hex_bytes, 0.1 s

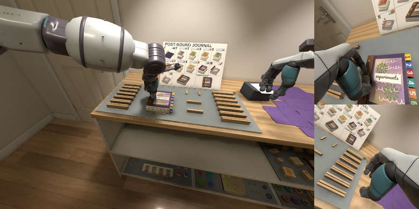R 449 240 400, 0 100 0, 19 0 98, 40, tips 22 28 153, 30 88 154, 6 88 154. L -32 355 541, 0 100 -4, 37 -4 -93, 3, tips 24 -40 132, 27 -73 135, 8 -54 83. Base. Camera 413, 0 61 79, 100 0 0

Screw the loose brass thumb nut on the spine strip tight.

800800800800800800AA18008008008008008008008008008077F57FB8107E1A60FFF8008008008008008008007F97EE800800800
